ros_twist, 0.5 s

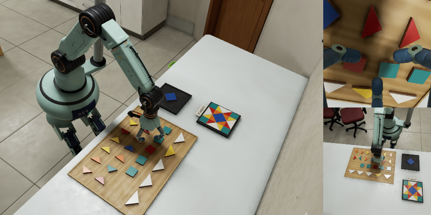R 455 78 50, -1 1 -100, 4 100 0, 50, tips 0 -33 134, 29 17 134, -29 17 134. Base. Camera 987 -475 1036, -45 53 -72, 70 71 8

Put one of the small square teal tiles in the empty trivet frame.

twist: {linear: {x: 0.109, y: -0.237, z: -0.019}, angular: {x: -0.01, y: 0.01, z: 0.39}}
gripper: {position: 0.051}
thumb: {thumb_x: 0.000, thumb_y: 0.000, thumb_z: 0.000}
index: {index_x: 0.000, index_y: 0.000, index_z: 0.000}
middle: {middle_x: 0.000, middle_y: 0.000, middle_z: 0.000}
cmd_vel: {linear: {x: 0.000, y: 0.000}, angular: {z: 0.000}}
